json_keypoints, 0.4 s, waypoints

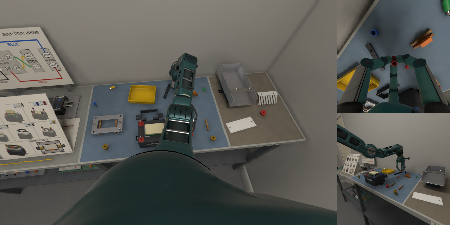R 658 -153 921, 0 0 -100, -97 -25 0, 11, tips 0 -13 151, 13 7 152, -12 7 152. Base. Camera 97 -11 1598, 51 -8 -86, -16 -99 0
{"arm": {"points": [657.7, -152.3, 1041.2, 673.2, -148.7, 921.2, 642.7, -156.5, 921.2], "thumb": [0.0, -13.5, 151.5], "index": [12.9, 7.5, 152.1], "middle": [-11.8, 6.8, 152.1]}, "base": [0.0, 0.0, 0.000]}

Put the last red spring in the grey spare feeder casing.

{"arm": {"points": [624.4, -143.3, 1044.6, 668.1, -149.6, 932.6, 649.5, -154.8, 927.4], "thumb": [0.0, -10.2, 149.7], "index": [7.1, 3.8, 149.0], "middle": [-6.1, 3.3, 149.0]}}
